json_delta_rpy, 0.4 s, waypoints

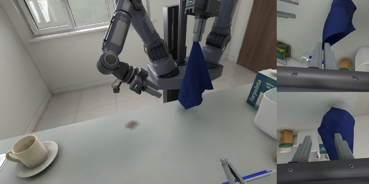R 432 -321 160, 12 75 -65, -99 16 0, 44. L 411 -155 337, 22 -23 -95, -16 95 -26, 3. Camera 903 -453 497, -82 10 -56, 20 97 -12

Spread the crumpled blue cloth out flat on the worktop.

{"right": {"position": {"x": 1.6, "y": 6.8, "z": 0.0}, "rotation": {"roll": 0.4, "pitch": 0.0, "yaw": 1.3}, "grip": 0.37}, "left": {"position": {"x": -2.7, "y": 2.2, "z": 6.0}, "rotation": {"roll": -0.3, "pitch": 0.4, "yaw": 1.0}, "grip": 0.04}}
